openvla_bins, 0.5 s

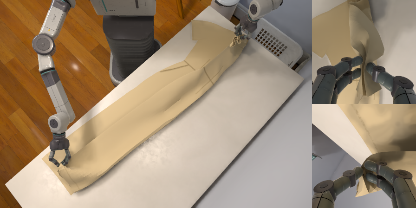R -496 310 1210, -8 96 28, 85 -8 51, 3, tips 0 -10 143, 12 9 144, -12 10 145. L 465 -375 1280, -3 27 96, 61 77 -20, 4, tips 0 11 145, 12 -10 146, -12 -9 145. Camera 1351, 0 -31 -95

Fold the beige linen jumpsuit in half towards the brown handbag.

128 128 128 128 128 128 1 128 128 128 128 128 128 128 128 128 128 128 128 128 128 128 0 128 131 130 128 126 129 128 126 129
